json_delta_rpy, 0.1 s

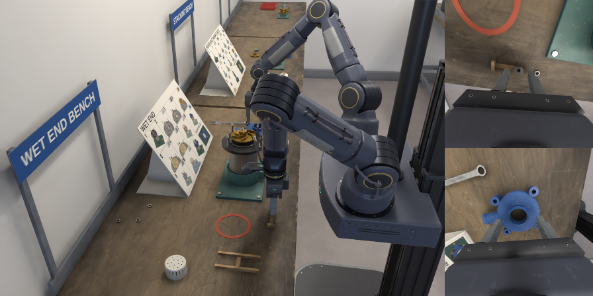R 423 -407 80, 0 0 -100, -99 10 0, 76. L 322 90 35, 0 0 -100, 8 -100 0, 40. Base. Camera 269 1134 888, 17 -84 -52, -98 -18 -3

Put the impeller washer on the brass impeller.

{"left": {"position": {"x": -0.4, "y": 1.1, "z": -2.6}}}
